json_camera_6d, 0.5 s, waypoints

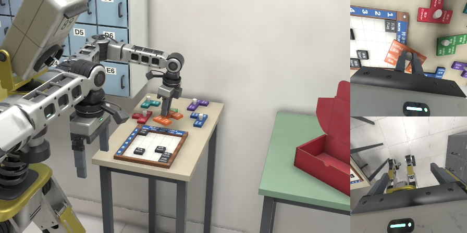R -189 98 1119, -2 89 45, -29 43 -86, 110. L -38 -20 1855, -18 84 51, 41 -41 82, 16. Base. Camera 1709, 2 -89 -45
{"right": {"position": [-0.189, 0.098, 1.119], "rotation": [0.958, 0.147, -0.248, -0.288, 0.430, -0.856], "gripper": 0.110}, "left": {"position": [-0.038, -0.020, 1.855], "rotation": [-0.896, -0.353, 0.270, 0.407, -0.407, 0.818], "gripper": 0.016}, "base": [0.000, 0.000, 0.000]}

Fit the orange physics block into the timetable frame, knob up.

{"right": {"position": [-0.189, 0.098, 1.119], "rotation": [0.958, 0.147, -0.248, -0.287, 0.431, -0.856], "gripper": 0.110}, "left": {"position": [-0.062, 0.000, 1.815], "rotation": [-0.965, -0.092, -0.246, -0.180, -0.449, 0.875], "gripper": 0.000}, "base": [0.000, 0.000, 0.000]}
